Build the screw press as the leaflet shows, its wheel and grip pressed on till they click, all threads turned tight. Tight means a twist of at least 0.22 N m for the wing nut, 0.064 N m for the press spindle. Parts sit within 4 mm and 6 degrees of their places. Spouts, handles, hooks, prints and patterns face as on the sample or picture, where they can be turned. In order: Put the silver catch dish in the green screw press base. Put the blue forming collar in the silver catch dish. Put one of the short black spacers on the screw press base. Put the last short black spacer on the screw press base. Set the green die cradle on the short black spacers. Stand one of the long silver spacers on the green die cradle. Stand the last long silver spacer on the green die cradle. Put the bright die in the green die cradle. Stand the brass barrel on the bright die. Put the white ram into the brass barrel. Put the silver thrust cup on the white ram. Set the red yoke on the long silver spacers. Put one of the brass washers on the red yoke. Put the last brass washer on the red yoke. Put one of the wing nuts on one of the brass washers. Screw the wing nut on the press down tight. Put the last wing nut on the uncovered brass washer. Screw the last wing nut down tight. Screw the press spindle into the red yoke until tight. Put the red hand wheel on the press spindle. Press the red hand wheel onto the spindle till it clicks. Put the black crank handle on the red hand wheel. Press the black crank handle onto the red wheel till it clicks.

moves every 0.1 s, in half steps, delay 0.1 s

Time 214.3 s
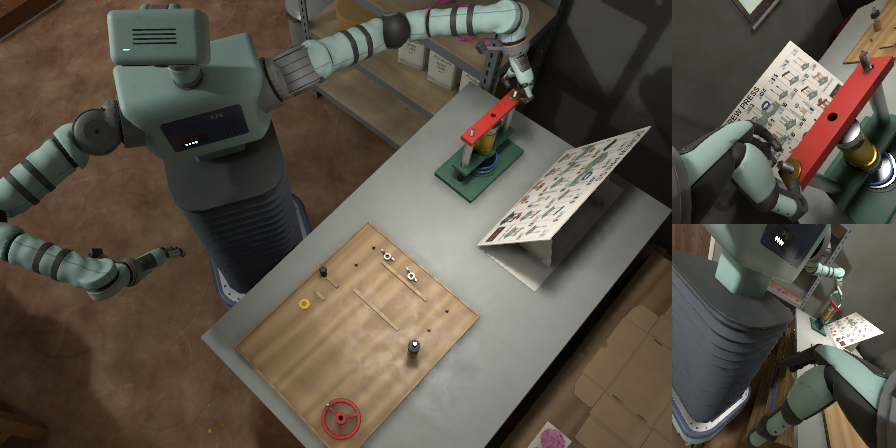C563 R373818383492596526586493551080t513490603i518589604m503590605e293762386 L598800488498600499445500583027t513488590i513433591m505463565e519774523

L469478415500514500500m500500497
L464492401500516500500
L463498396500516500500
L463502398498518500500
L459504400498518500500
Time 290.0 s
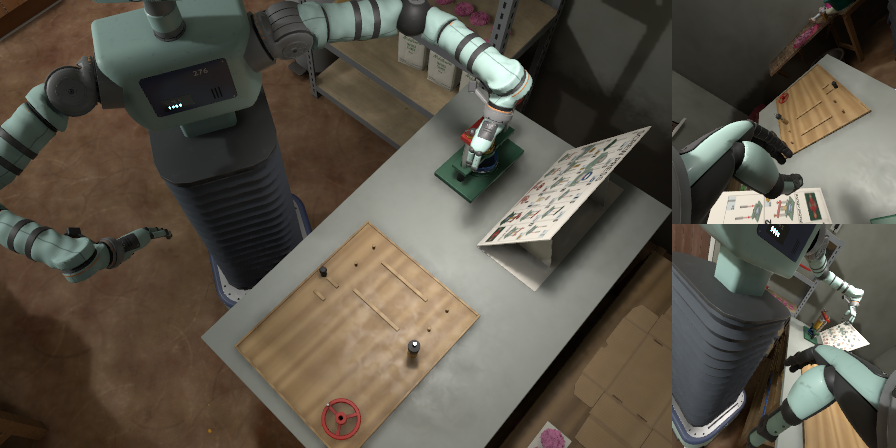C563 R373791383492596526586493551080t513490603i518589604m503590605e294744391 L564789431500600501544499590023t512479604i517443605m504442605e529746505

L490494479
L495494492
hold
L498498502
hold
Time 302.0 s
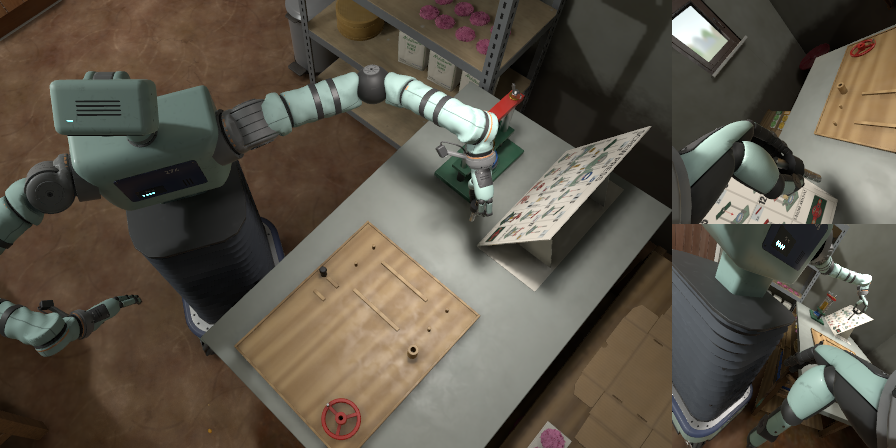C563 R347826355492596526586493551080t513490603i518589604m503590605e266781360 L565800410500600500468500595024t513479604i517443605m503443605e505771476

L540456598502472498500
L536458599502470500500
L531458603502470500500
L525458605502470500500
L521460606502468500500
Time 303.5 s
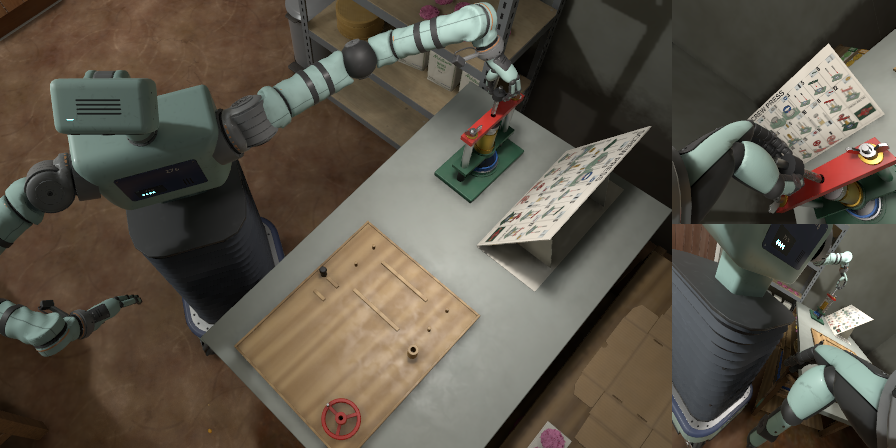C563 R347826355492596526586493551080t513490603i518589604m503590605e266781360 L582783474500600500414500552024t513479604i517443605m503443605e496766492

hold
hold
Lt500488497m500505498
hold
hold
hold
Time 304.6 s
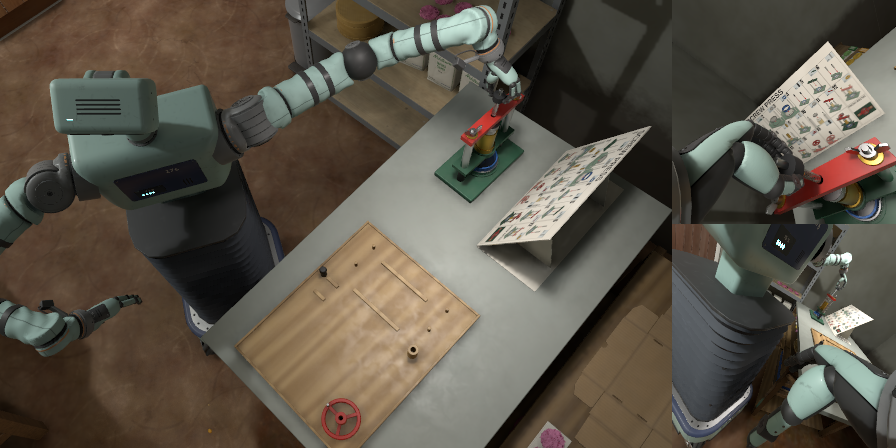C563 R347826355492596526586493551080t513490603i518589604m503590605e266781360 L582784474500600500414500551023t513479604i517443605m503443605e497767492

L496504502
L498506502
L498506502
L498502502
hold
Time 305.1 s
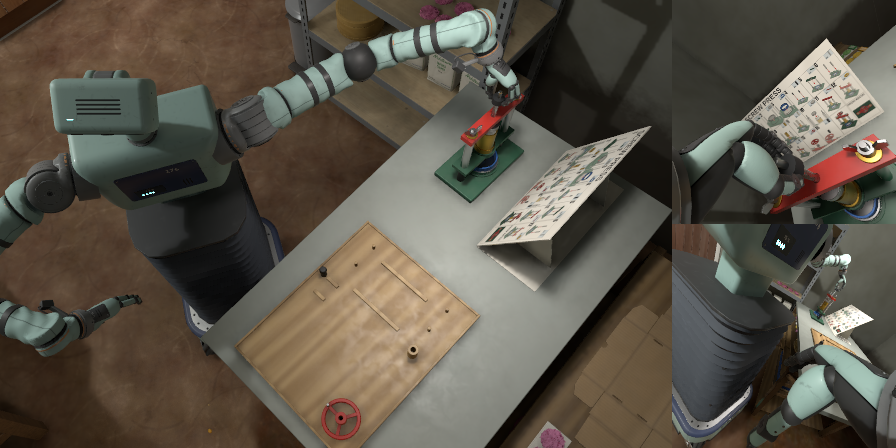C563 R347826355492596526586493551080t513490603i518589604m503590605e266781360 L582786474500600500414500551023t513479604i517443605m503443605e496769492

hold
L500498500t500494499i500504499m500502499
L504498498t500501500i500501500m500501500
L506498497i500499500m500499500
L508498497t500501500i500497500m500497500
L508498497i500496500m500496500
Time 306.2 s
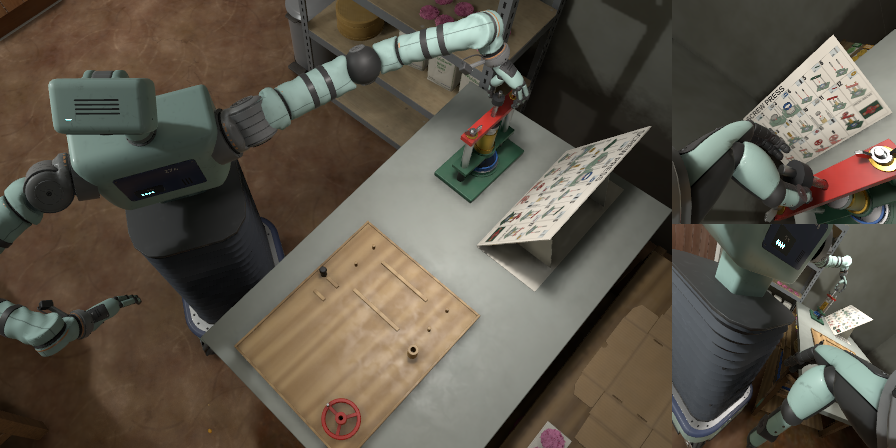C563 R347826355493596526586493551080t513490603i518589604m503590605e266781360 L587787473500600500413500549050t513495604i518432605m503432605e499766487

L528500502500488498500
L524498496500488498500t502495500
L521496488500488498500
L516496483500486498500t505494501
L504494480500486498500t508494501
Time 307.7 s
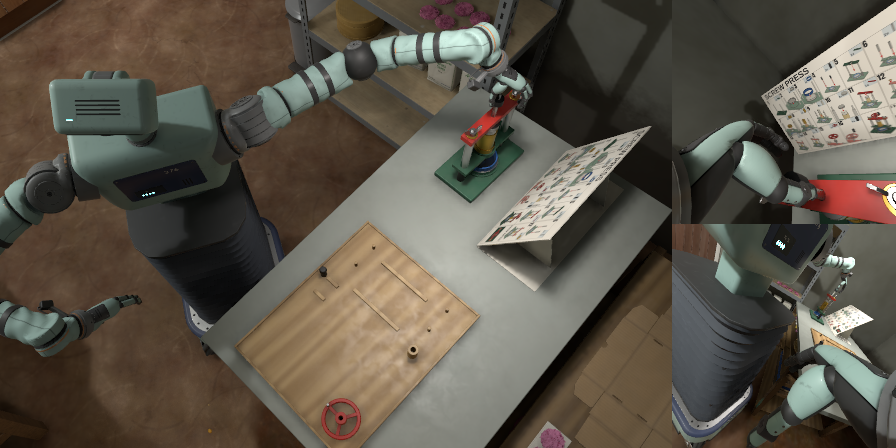C563 R347826355492596526586493551080t513490603i518589604m503590605e266781360 L587787473501600500401501514056t519498605i518429605m503429605e497766492

L512500527500488500500t491496500
L518500520500488500500t493493500
L523498510500488500500t496491500
L522498500500488500500t499491500
L519496494500488500500t502492500
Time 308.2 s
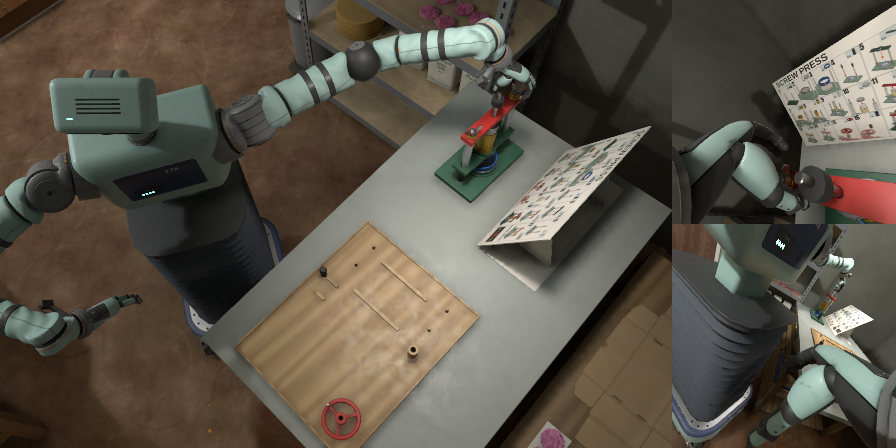C563 R347826356492596526586493551080t513490603i518589604m503590605e266781360 L592788478500600500400500503052t507494604i518429605m503429605e499764487

L513496487500488500500t504494500
L508496483500486498500t506496500
L500496482500486498500t507500500
L492496481500488500500t508503501
L481498486500488500500t507506501
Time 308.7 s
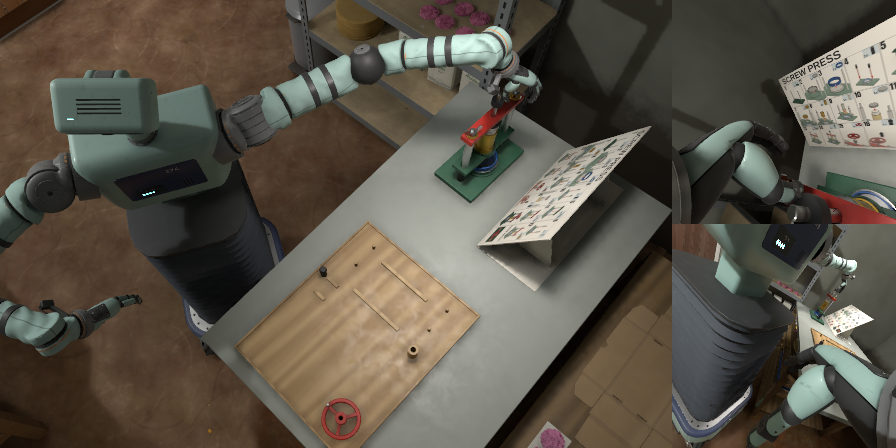C563 R347826355492596526586493551080t513490603i518589604m503590605e266781360 L594788473500600500400500491042t512484604i518429605m503429605e501762484

L475498492500486500500t505508501
L474498502500488500500t501510500
L473498510500488500500t499509500e488514523
L476498518500488500500t497508500e490520519
L482496525500488500500t495505500e491514515
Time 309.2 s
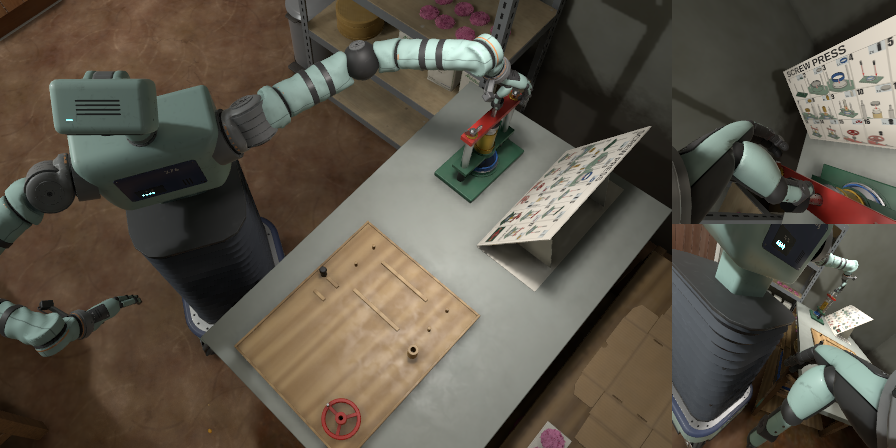C563 R347826355492596526586493551080t513490603i518589604m503590605e266781360 L588789473500600500402500479052t519494604i518429605m503429605e497765490

L489496529500488500500t493502500e495512508
L497498530500488500500t492499500e500510500
L506498527500488500500t493495500e505504492
L514498523500488500500t495493500e509494485
L519500514500488500500t498492500
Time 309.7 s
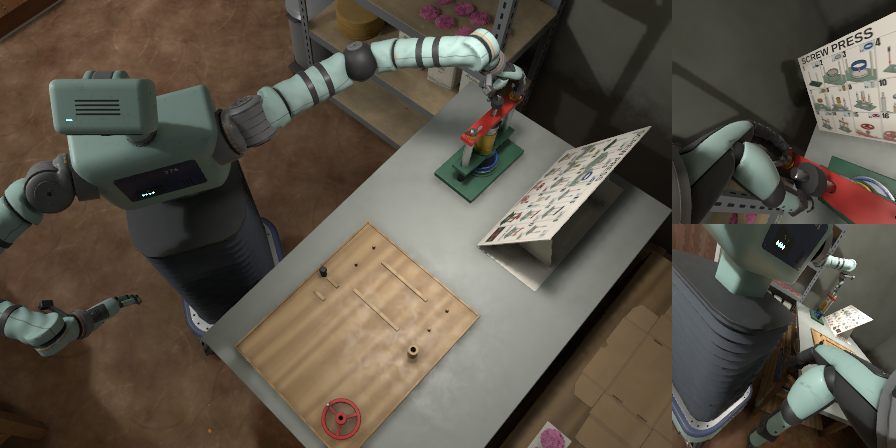C563 R347826355492596526586493551080t513490603i518589604m503590605e266781360 L588789480500600500405500469057t510500604i518429605m503429605e497767491

L520498506500488500500t501491500
L518496498500488500500t503492501
L515496491500488500500t506494501
L509496485500486498500t507497501
L504496480500486498500t508500501
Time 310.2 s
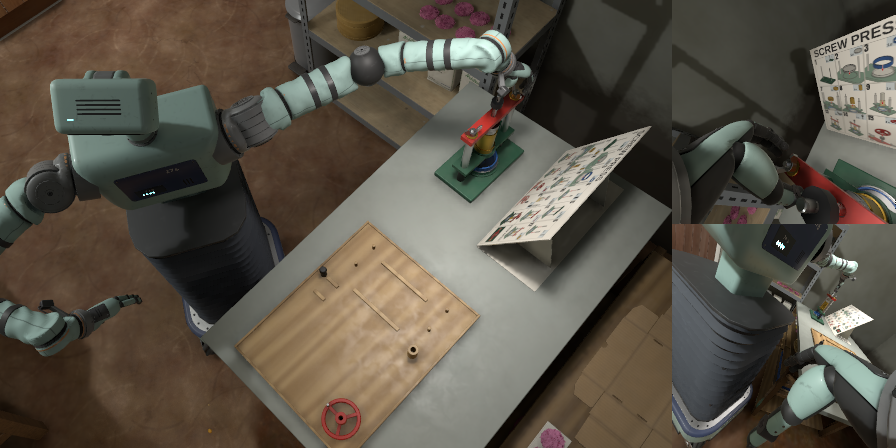C563 R347826356492596526586493551080t513490603i518589604m503590605e266781360 L593789480500600499409499458046t508488604i518429605m503429605e501764484

L494498479500488500500t507503501
L485498483502488500500t505506500
L479498488500488498500t503508500
L472498496500488500500t500509500
L471498506500488500500t497508500
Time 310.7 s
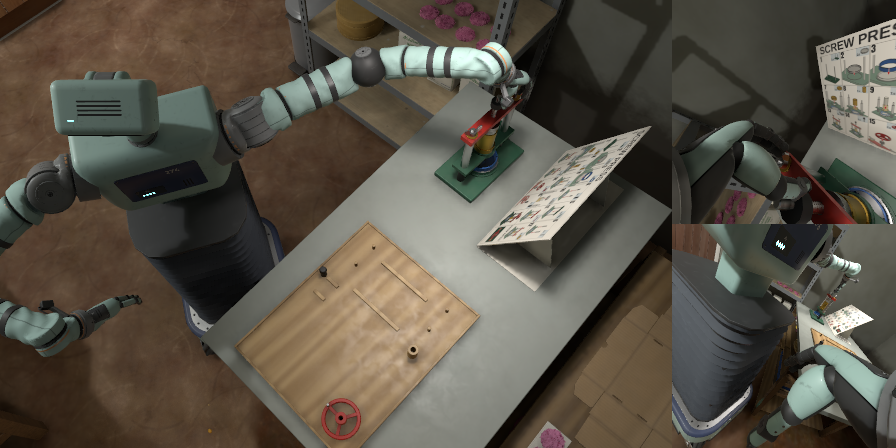C563 R347826355492596526586493551080t513490603i518589604m503590605e266781360 L591790475500600500415500447046t518488605i518429605m503429605e501763483

L473496514500488500500t495507500
L476496520500488500500t493505499
L484498527500488500500t492501499
L491498529498488500500t492497499
L500498528498488502500t493494500
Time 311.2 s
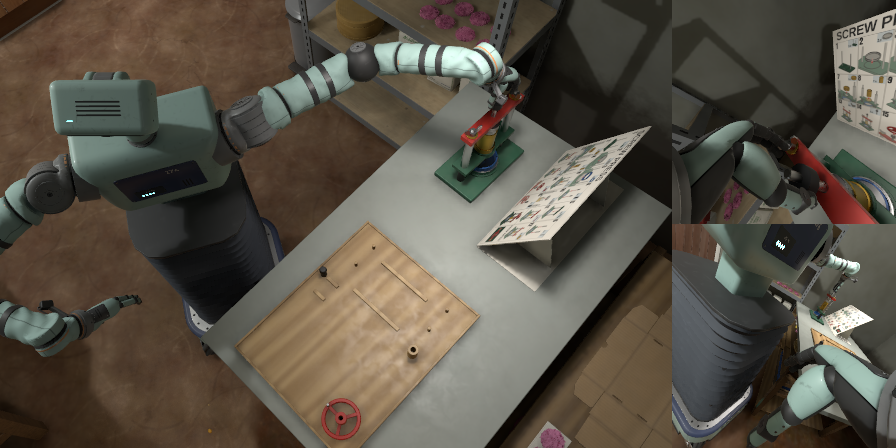C563 R347826355492596526586493551080t513490603i518589604m503590605e266781360 L586790480501600500423501437058t513500604i518429605m503429605e498765489

L508498525500488502500t496493500
L514498519500488500500t500493500
L519500512500488500500t502493500
L522498504500488500500t504494501
L519498494500488500500t505496501
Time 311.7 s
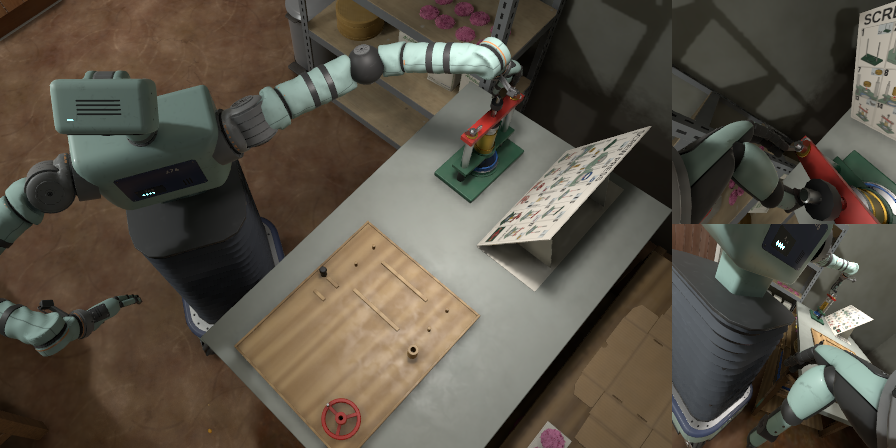C563 R347826356492596526586493551080t513490603i518589604m503590605e266781360 L590790484499600499430499428049t508491604i518429605m503429605e502762482

L515498485502486498500t505499501
L508496479500486498500t506502501
L498496476500488498500t505504501
L488496477500488498500t504506500
L477496482500488500500t502507500
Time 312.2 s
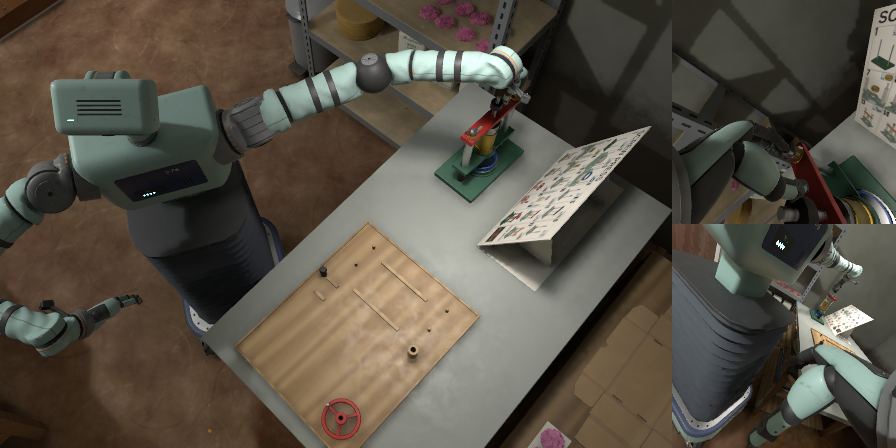C563 R347826355492596526586493551080t513490603i518589604m503590605e266781360 L592791479500600500439500421045t515487605i518429605m503429605e504760475

L471498489500488500500t499507500
L468498495500488500500t498506500
L472496504500490500500t496505499
L479496508500494500500t495503499
Lt495500499
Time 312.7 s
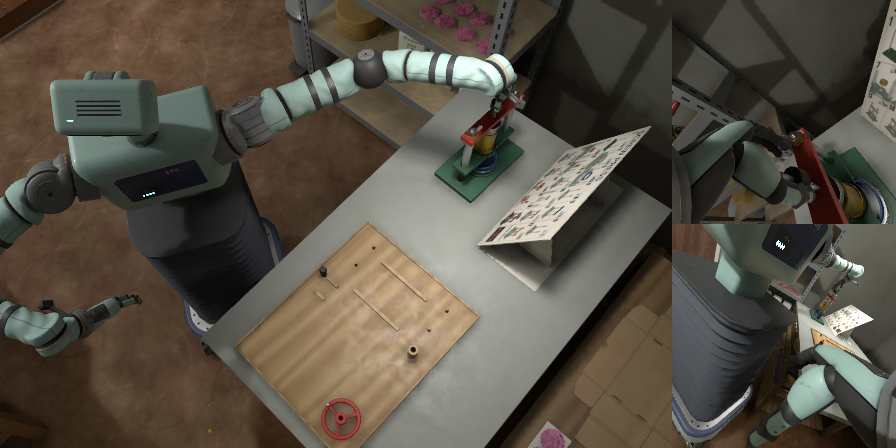C563 R347826355492596526586493551080t513490603i518589604m503590605e266781360 L585791477501600500447501415054t516496604i518429605m503429605e503761480

hold
Lt497497500
L496496502t497496500
hold
Lt498495501
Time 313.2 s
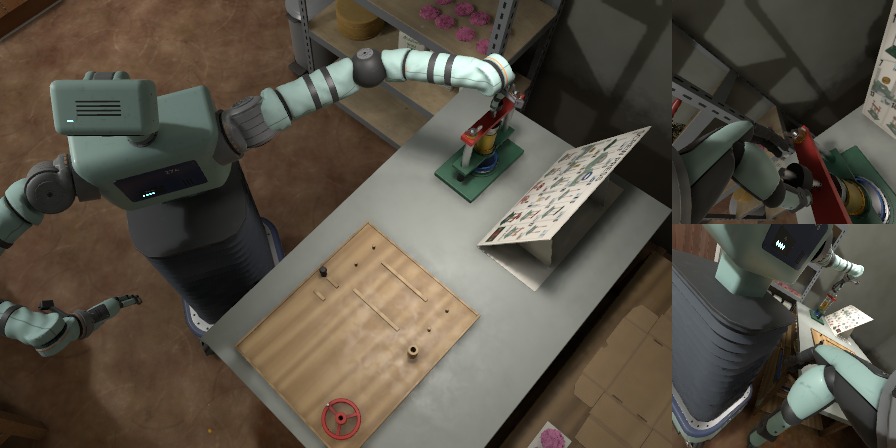C563 R347826355492596526586493551080t513490603i518589604m503590605e266781360 L585791477500600500448500415054t511496604i518429605m503429605e502762481

Lt500497501i500503500m500503500
L496498500t501498500i500505500m500505500
L495498494t501500500i500505500
L493500489i500504500m500505500
L491500487t501495500m500501500
L491498489t501490500i500505500m500502500
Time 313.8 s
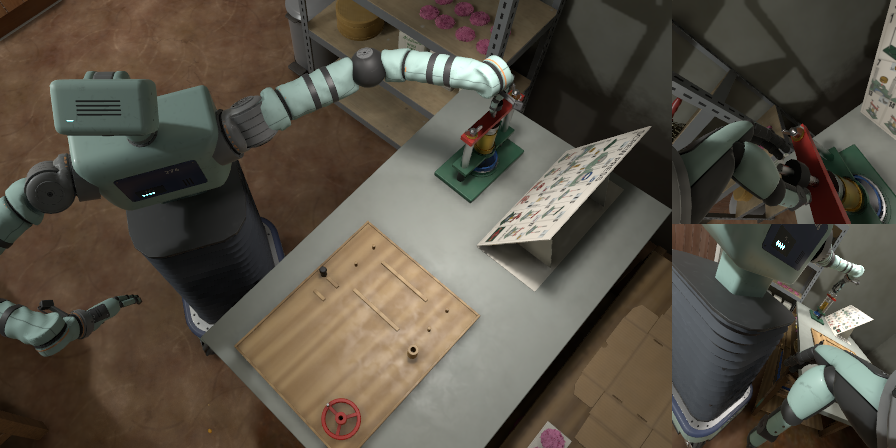C563 R347826356492596526586493551080t513490603i518589604m503590605e266781360 L584791476500600500448500415047t512495604i517435605m503435605e502762482

L493498491t501495500i500501500
L494498495t500495500
L496496500t500497500i500501500m500501500
Lt500492499i500505499m500503499
Lt500499500i500501500m501500500
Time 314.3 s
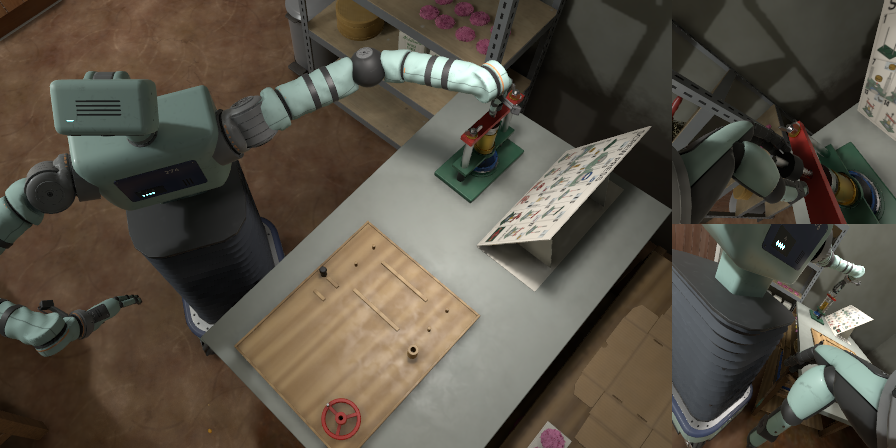C563 R347826355492596526586493551080t513490603i518589604m503590605e266781360 L583792474500600500448500415037t513486604i517437605m503436605e502762482

Lt500499500i500502500m500502500
Lt500497501i500503501m500504501
Lt500496500i500504500
Lt500495500i500505500m500504500
Lt500495500i500501500m500505500
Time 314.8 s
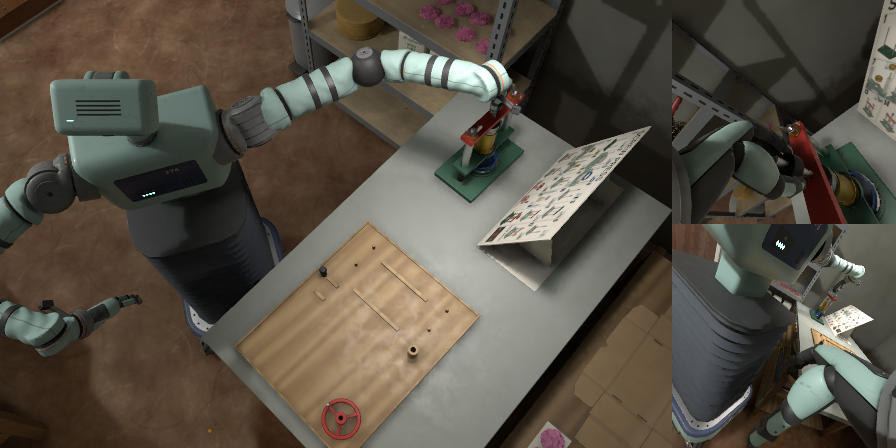C563 R347826355492596526586493551080t513490603i518589604m503590605e266781360 L583792474500600500448500415027t513481605i517441606m503441605e502762482

Lt500495500m500505500
Lt500499500i500502500m501500500
Lt500494498i500507498m500501499
Lt501487496i500511497m500504498
Lt501482495i500514496m500507498
Li499512497m500506498
L498494500500512500500i499513496
L498494500500526502500t501488497i499509498m500504499e490506519
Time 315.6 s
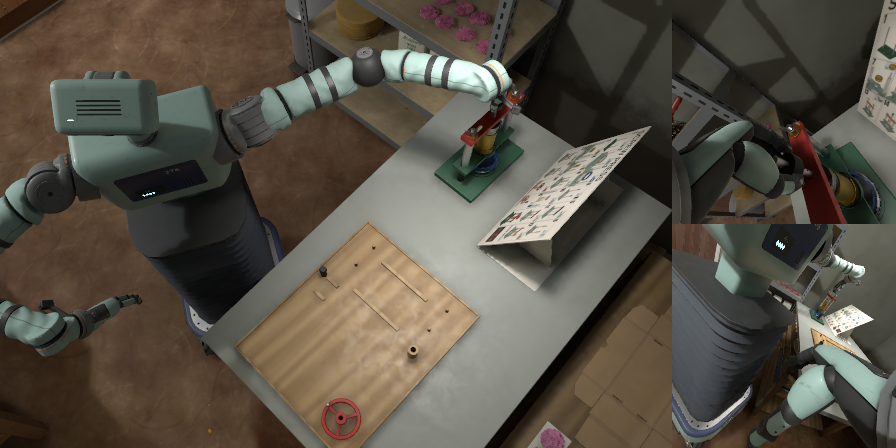C563 R347826355492596526586493551080t513490603i518589604m503590605e266781360 L583792474500600500447500415023t513479604i518443605m503443605e501763483

L496494500498538500500
L496496502498548500500
L496496502500552500500t500489497
L498494500500554500500
L498494500500554500500t498488496i500511497
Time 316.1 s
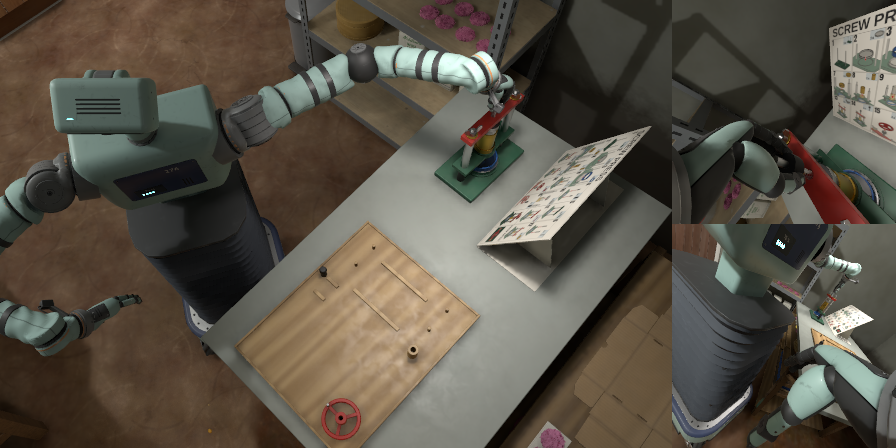C563 R347826356492596526586493551080t513490603i518589604m503590605e266781360 L583792474500600500420500440023t515479604i517442606m503443605e498767490

L496496500500552500500t497486496i500511497m501504498
L496496502498546500500t497484496i500512497m501505498
L496494502498540500500t497483495
L496494502500530500500t496483495
L496494502500522500500i499512496m501506498
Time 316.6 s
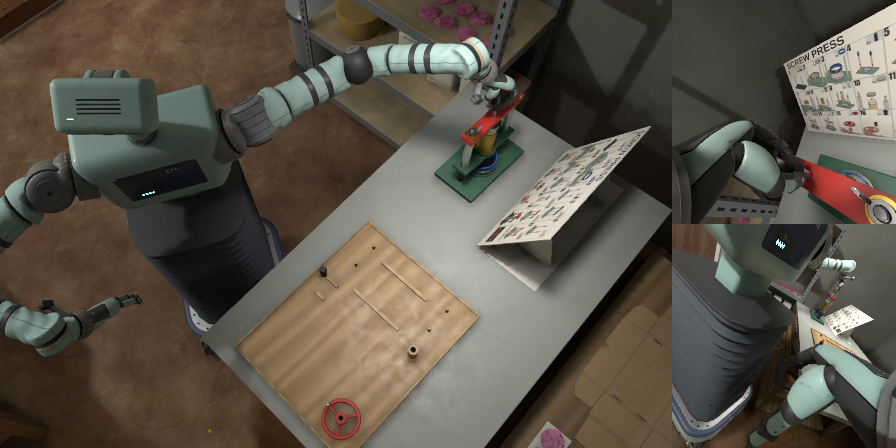C563 R347826355492596526586493551080t513490603i518589604m503590605e266781360 L583792474500600500401500484022t517478604i518443606m503443605e495774494

L496496502500512500500
Lt493484495
hold
hold
hold
Le505514492
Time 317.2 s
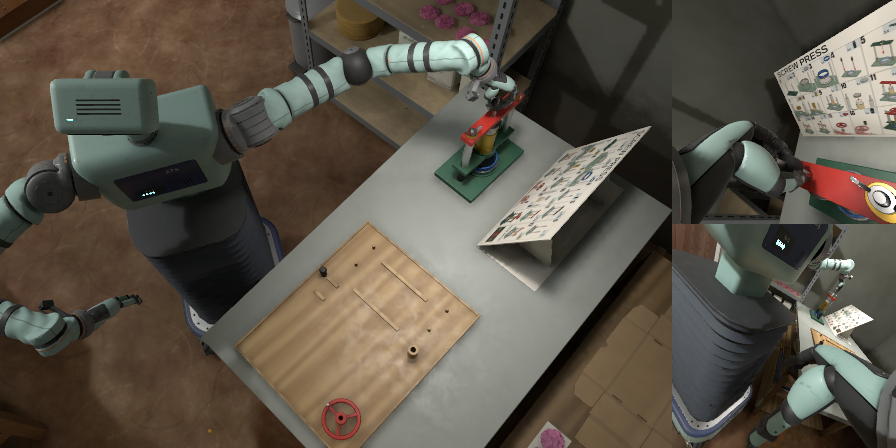C563 R347826355492596526586493551080t513490603i518589604m503590605e266781360 L583792473500600500400500491021t517478604i517444605m503443605e495775494

Lt492484495e507526487
L496494504t495491498i500506499m501504499e507522485
Lt500499500i500501500m500501500
L496492504t500501500i500499500m500499500
Lt500501500i500499500m500498500
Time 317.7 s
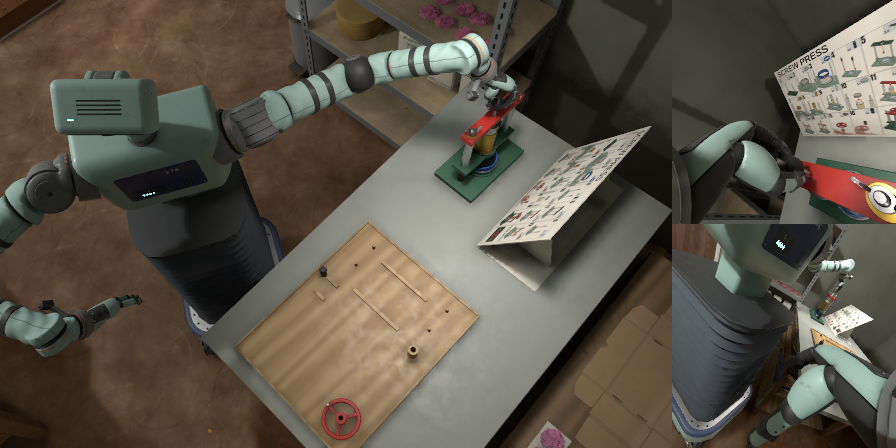C563 R347826355492596526586493551080t513490603i518589604m503590605e266781360 L583791474500600500400500491023t518479605i517442606m503442605e496779492

L496488502t499502500i500498500m500498500
L496476500t499503500i500498500m500498500
L495462494500502500500t498508500i500493500m500493500
L488450479500504500500t497507500
L478462456500508500500t497505500
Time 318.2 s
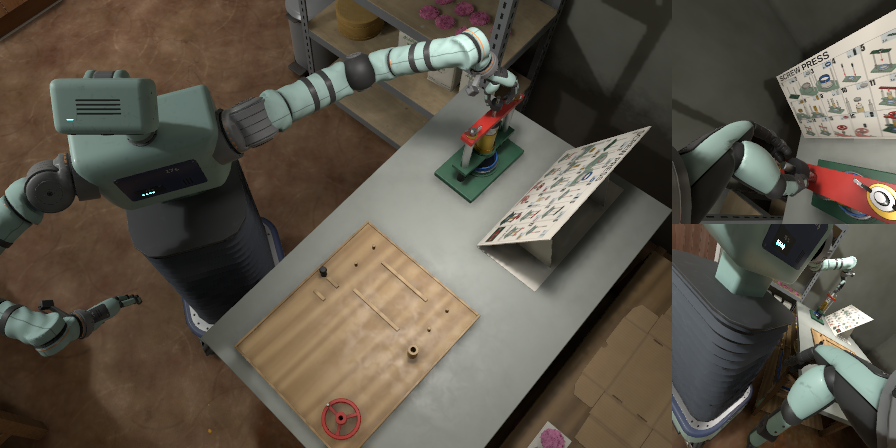C563 R347826355492596526586493551080t513490603i518589604m503590605e266781360 L582784471499600500400499492037t516485605i517436606m503436606e497775491

L468496429500514500500t497502500
L463526413500516500500
L462538406498516500500
L460542408498518500500
L460542408498518500500
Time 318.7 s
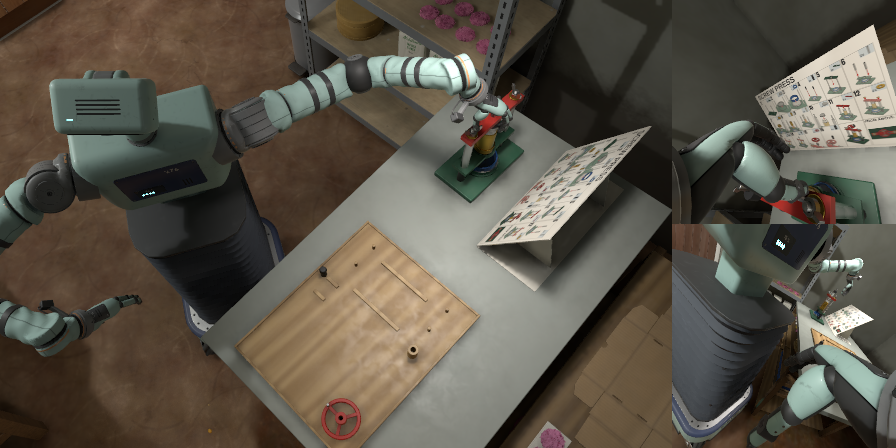C563 R347826355492596526586493551080t513490603i518589604m503590605e266781360 L573789451500600500400500505041t513487605i517434606m503434606e496778491

L460542408498518502500
L460542408498518502500
L458542408498518500500
L458542408498516500500
L456540410498516502500
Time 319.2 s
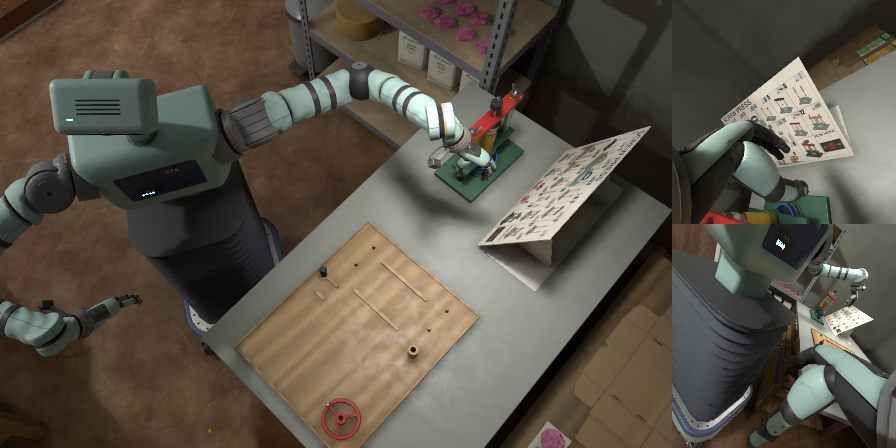C563 R347826355492596526586493551080t513490603i518589604m503590605e266781360 L563802425501600500402500521041t513487605i517434606m503434606e498781488

L454538410498518502500
L452536409498518500500
L450534409498518500500
L446532409498518502500
L444530411498518502500e520490454
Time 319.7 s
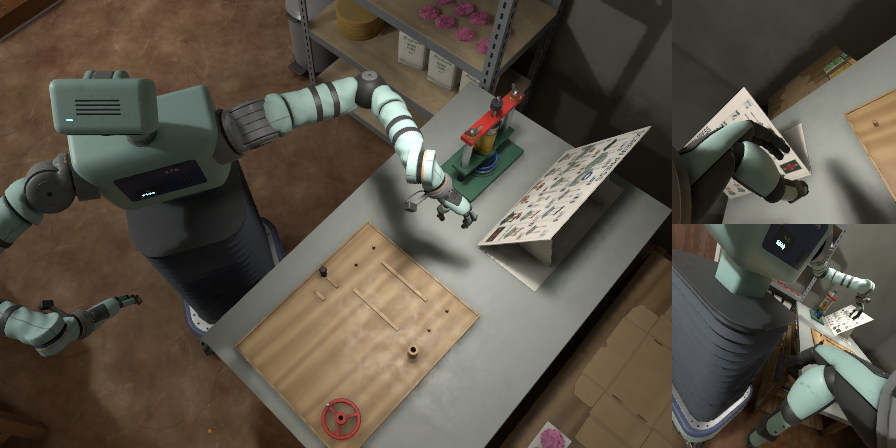C563 R347826355492596526586493551080t513490603i518589604m503590605e266781360 L549813398500600500407500538041t513487605i517434606m503434606e504779477

L441528413498518500500e521490448
L437526414498516500500e521482440
L433522414498516502500e520486435
L433516416498518502500e516500433
L431516418498518500500e512520433
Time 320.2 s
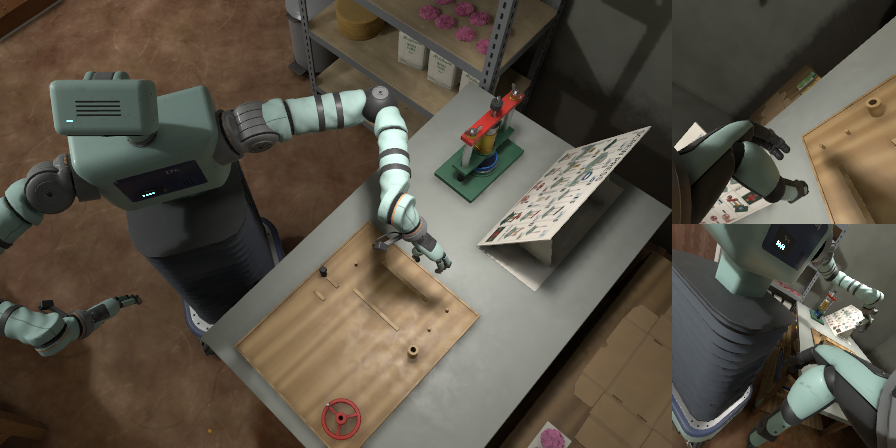C563 R347826355492596526586493551080t513490603i518589604m503590605e266781360 L532821374500600500414500552041t513487605i517434606m503434606e509776461

L429514418498516500500e507542424
L429512416498516502500e501556420
L431512414498518502500e493558415
L433514414498518500500e486556412
L435514414498518500500
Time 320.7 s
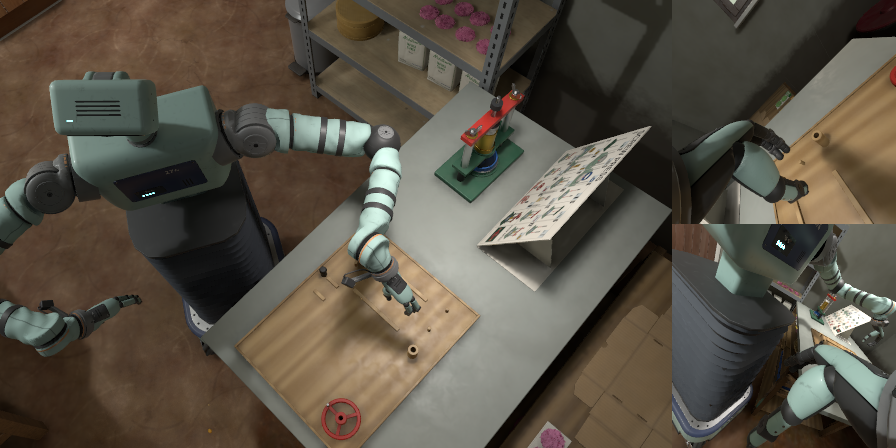C563 R347826355492596526586493551080t513490603i518589604m503590605e266781360 L513826350500600500423500564041t513487605i517434606m503434606e508789439

L435514412498518500500
L440514410500516500500
L444516411500516500500
L446516409498516500500
L448516409498516502500
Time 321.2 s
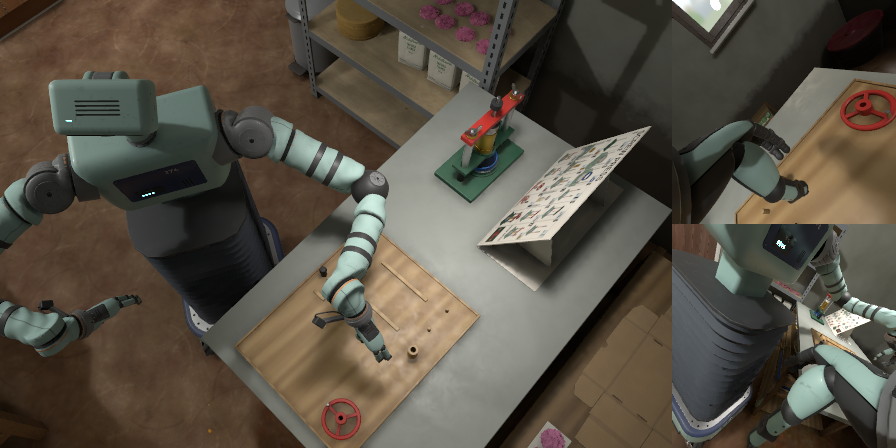C563 R347826355492596526586493551080t513490603i518589604m503590605e266781360 L498830328500600501433499575041t513487605i517434606m503434606e501797420

L450518409498516500500
L452524409498516500500
L453528412498516500500
L460532424496514500500
L471536443496512500500
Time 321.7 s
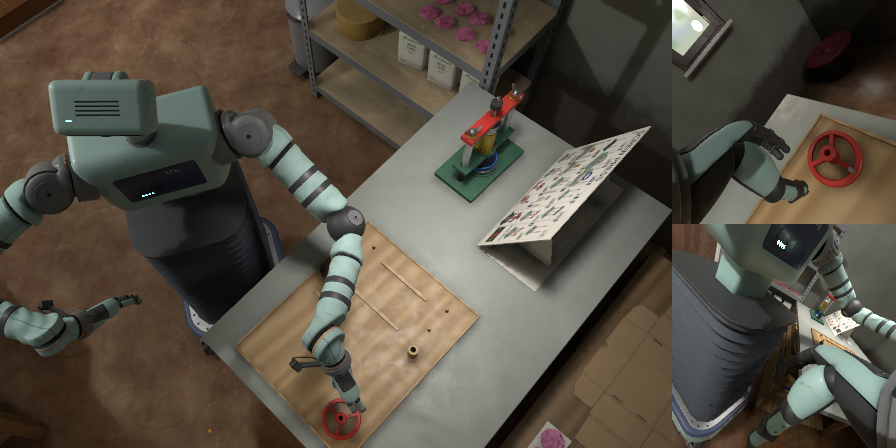C563 R346826355492596526586493551080t513490603i518589604m503590605e265781360 L484838300500600501446499584041t513487605i517434606m503434606e484800394

L483534462498508500500
L492526481498506500500
L497516494
L500506500
hold
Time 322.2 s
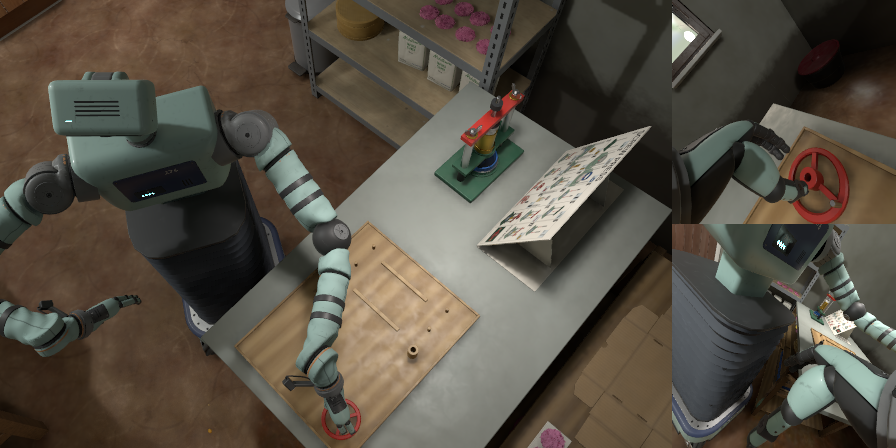C563 R346826355493596526586493551080t513490603i518589604m503590605e265781360 L480844294500600500451500587041t513487605i517434606m503434606e479801389

hold
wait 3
L504498504
hold
hold
hold
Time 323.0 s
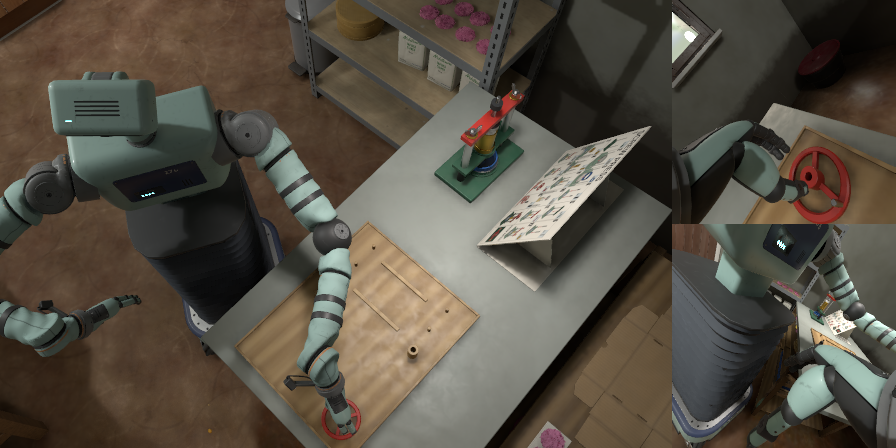C563 R346826355493596526586493551080t513490603i518589604m503590605e265781360 L481845294500600500451500587041t513487605i517434606m503434606e479801390

L500508504t500499500i500501500m500501500
L497520508
L497534508500500502500
L499540506
L500532504
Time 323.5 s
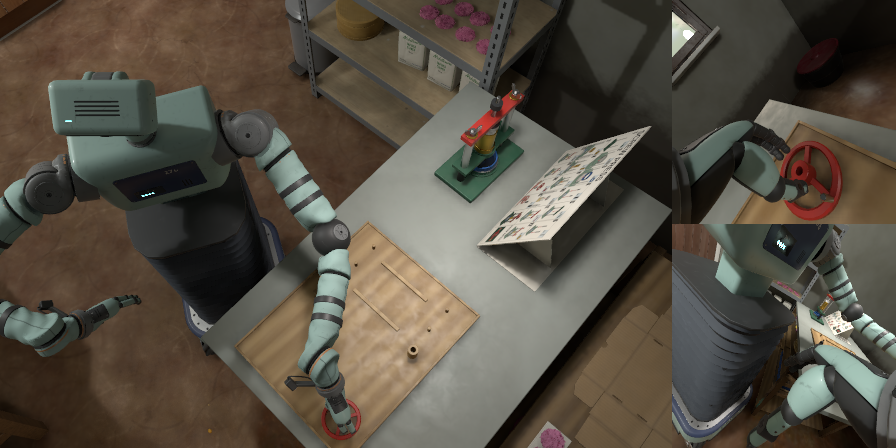C563 R346826355493596526586493551080t513490603i518589604m503590605e265781360 L481852295499600500451500587039t513487605i517434606m503435606e478804390

L498520504500500500500
L500508502
L502500502
hold
hold
Lt499497500i500504500m500503500
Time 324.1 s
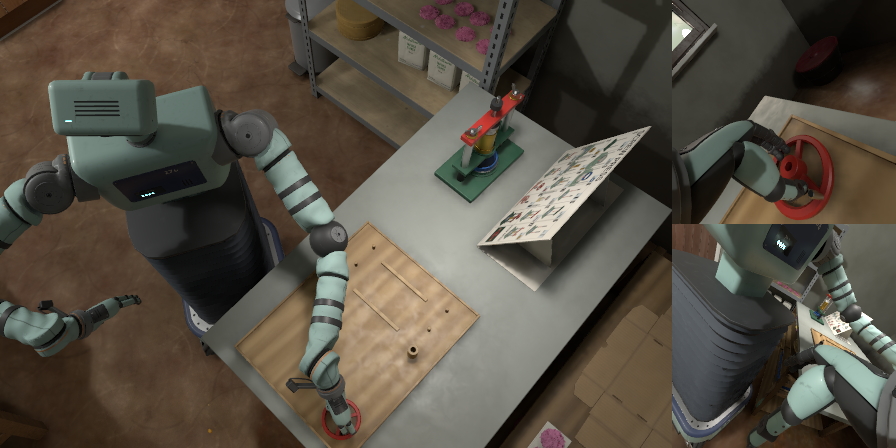C563 R346826355493596526586493551080t513490603i518589604m503590605e265781360 L481855295500600500451500587039t513487605i517435606m503435606e477804390

Lt499495500i500506500m500506500
hold
Lt500495500i500507500m500506500
Lt500495500i501507500m500506500
Lt500495500i501507500m500506500
Lt500495500i500502500m500506500
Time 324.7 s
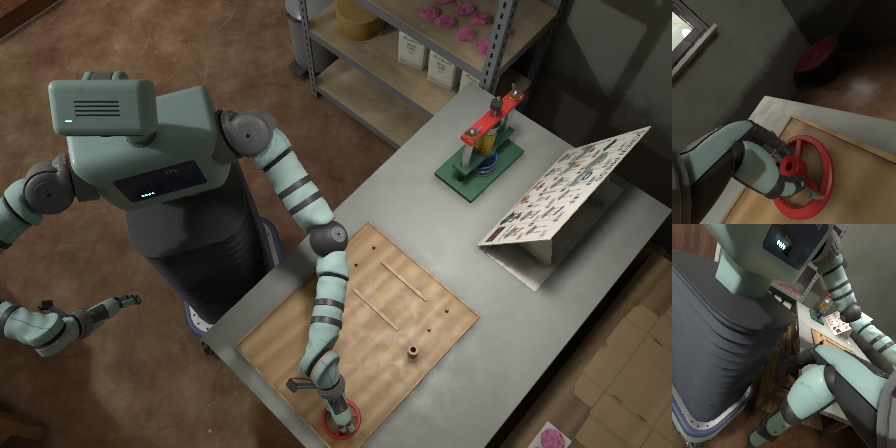C563 R346826355493596526586493551080t513490603i518589604m503590605e265781360 L481855295500600500451500587024t513480605i518444606m503443606e477804390

Lt500500499i500501499m500506499
Lt500497499i499505499m500501499
Lt501492498i500509498m500502499
Lt501488498
hold
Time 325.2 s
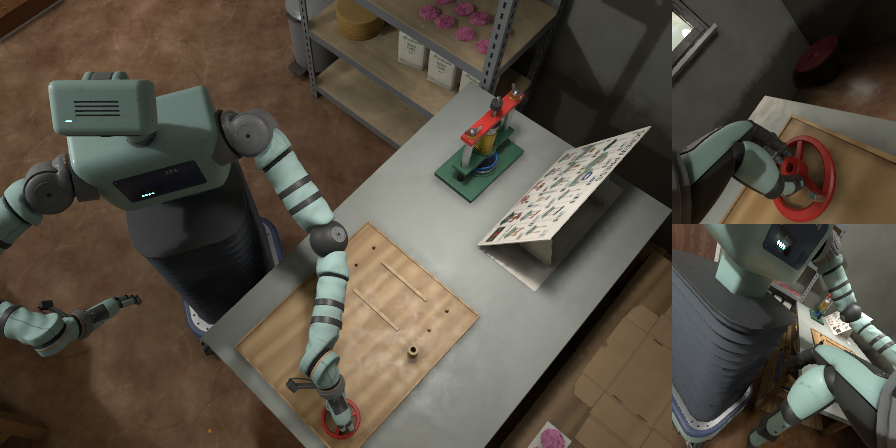C563 R346826355493596526586493551080t513490603i518589604m503590605e265781360 L481855295500600500451500587021t513480605i518446606m503446605e477804390

Lm501502499
L500492504i499508498
L500482504
L505468510500498500500t501489497
L512456521500492500500i499509497m500503499
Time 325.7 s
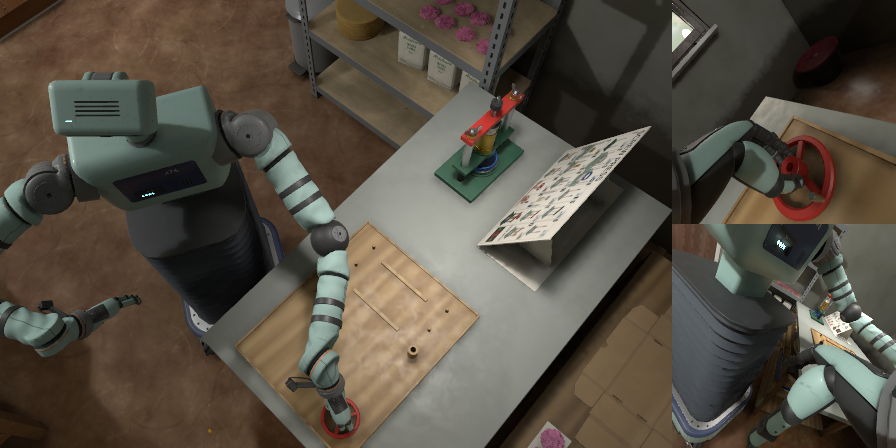C563 R346826355493596526586493551080t513490603i518589604m503590605e265781360 L481853296500600500450500587020t512479605i518446606m504446605e477804390

L524450546500484500500t501488497
L538450572500478500500t501487497i499510497m500504499e552498551
L545452584500474500500
L547452586500472500500
L549452587502472500500
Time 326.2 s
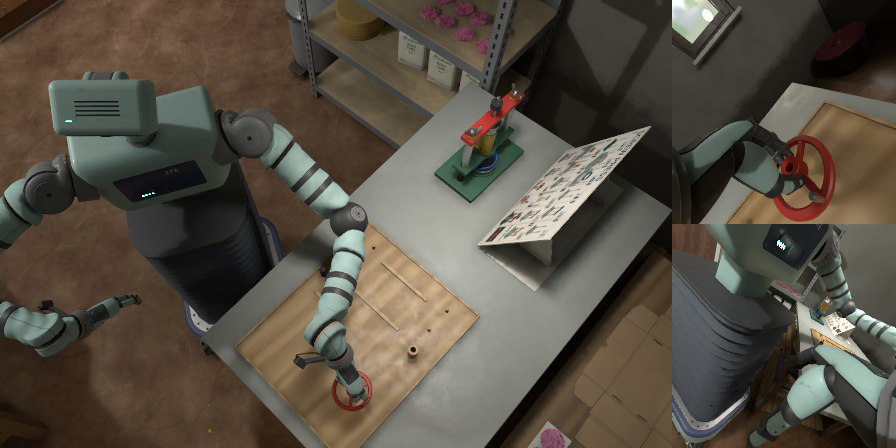C563 R347826355493596526586493551080t513490603i518589604m503590605e265781360 L491839314500600499433501575020t512479605i518446606m504446606e491804405

L549454589502472500500
L547454588502472500500
L547454588502472502500
L547456588502472500500
L547456588502472500500e535464561
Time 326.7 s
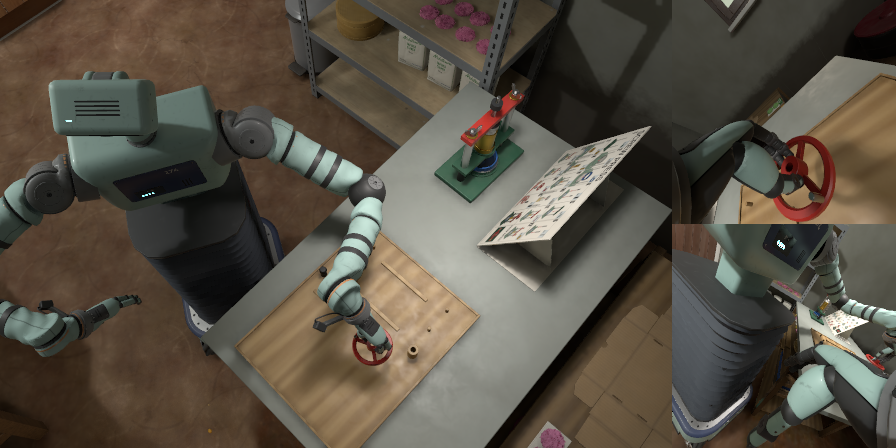C563 R347826355493596526586493551080t513490603i518589604m503590605e265781360 L503828338500600499416500555020t512479605i518446606m504446606e502800423

L546456590502472500500
L544456590502472500500
L544458590502472500500
L544458590502474500500
L544458592500474502500
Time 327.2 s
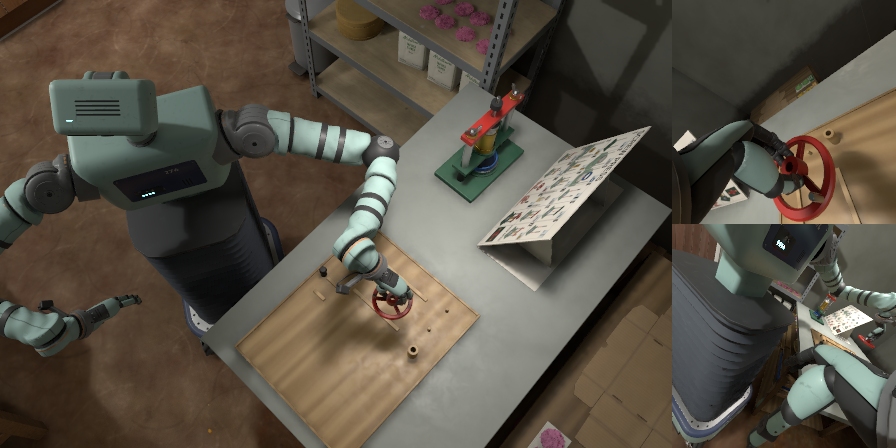C563 R347826355493596526586493551080t513490603i518589604m503590605e265781360 L515818360500600500406500534020t512479605i518446606m504446606e508789438

L544458594500472502500
L542460594502472500500t502486496m500504498e499432576
L542460592502472500500e492454568
L542460592502474500500e488480565
L542460594502474500500e486502563
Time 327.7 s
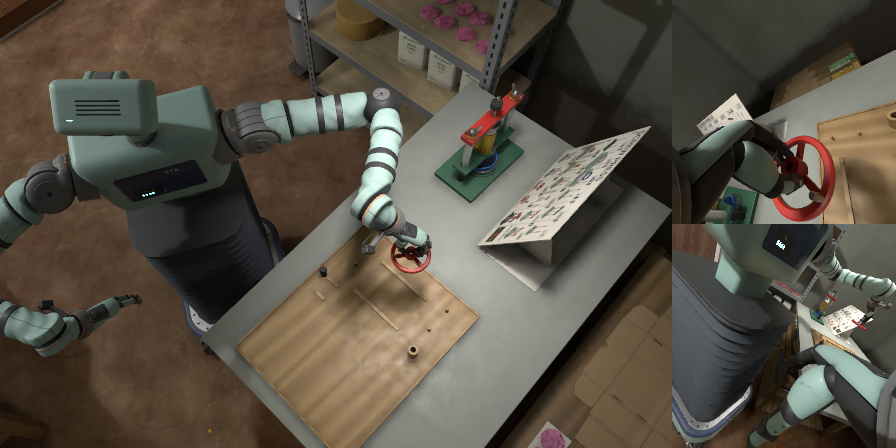C563 R347826355493596526586493551080t513490603i518589604m503590605e266781360 L527806387499600499400499508020t512479604i518446606m503447605e508772464

L542462594502472500500e485514555
L544462592502472498500
L548462593502474498500
L548462593502474500500
L550462591502472500500
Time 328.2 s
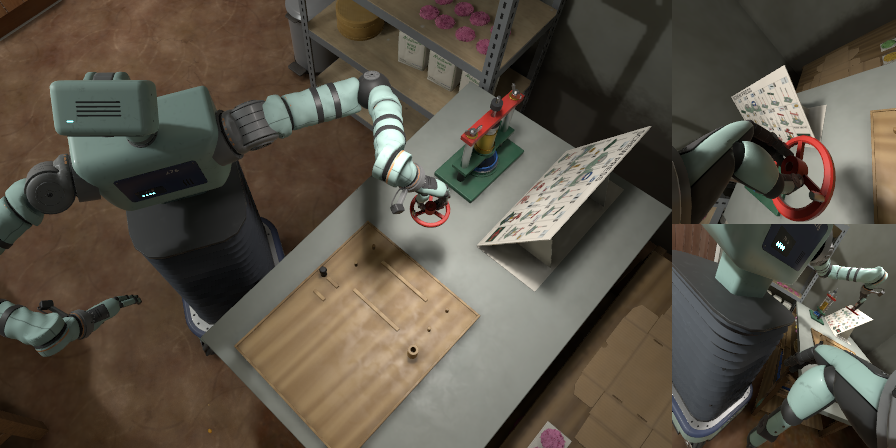C563 R347826355492596526586493551080t513490603i518589604m503590605e266781360 L539798409499600499401499486020t512479604i518446606m503447605e505776476

Re504500498 L551462589502472500500e485486535
Re502502500 L552462589502474500500e485476535
L554462589502474498500e485474531
L555462587500474498500
L557462585500474500500e493484513
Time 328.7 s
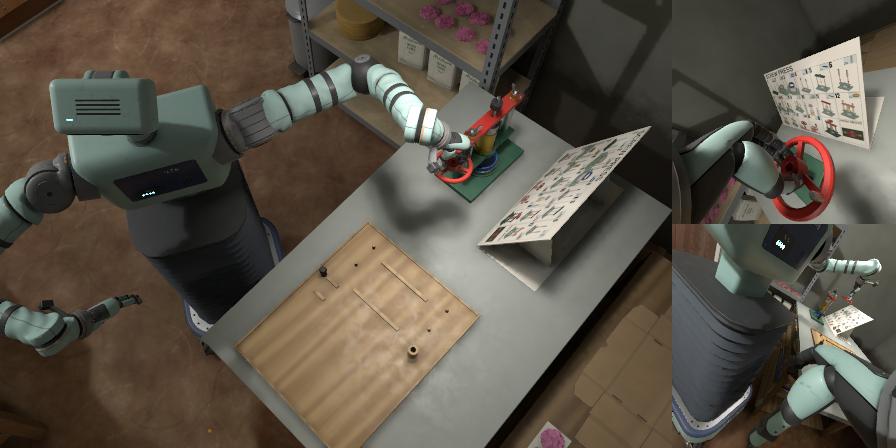C563 R347826356492596526586493551080t513490603i518589604m503590605e266782360 L553788433499600500407499462020t512479604i518446606m503447605e500772485

L559464585502474500500e495482508
L559464585502474498500e500484500
L559464585500474498500e505494490
L559466585500474498500
L559472583502474498500
